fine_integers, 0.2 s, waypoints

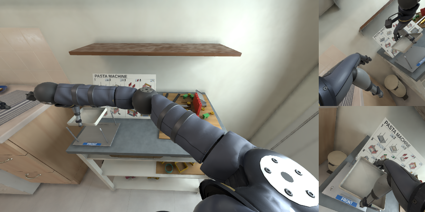R 659 38 160, 0 0 -100, 81 -58 -1, 96, tips 16 -20 119, 21 111 121, 4 111 123, -12 110 120, -28 104 102. L 693 322 254, 24 -29 -93, -59 71 -38, 96, tips 15 12 123, 21 -106 124, 4 -106 125, -13 -107 122, -28 -104 102. Base. Head -33 39. Camera 122 -46 544, 65 -43 -63, -55 -84 0
65906,3781,16043,-27919,-14299,23,9600,1550,-1964,11940,2107,11136,12081,436,11076,12341,-1226,11041,12024,-2800,10425,10228,69336,32211,25371,-10021,27915,-5466,9600,1508,1202,12308,2107,-10566,12423,401,-10621,12530,-1250,-10689,12155,-2810,-10439,10221,0,0,0,-5821,6773

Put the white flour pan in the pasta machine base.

65966,4074,13223,-27993,-14310,36,9600,1335,-1114,12152,2075,10057,12421,424,10380,12412,-1206,10607,12149,-2795,10426,10258,69338,32141,25428,-10013,27917,-5459,9600,1508,1202,12308,2107,-10566,12423,401,-10619,12530,-1251,-10691,12154,-2810,-10437,10222,1,-1,1,-5803,6775
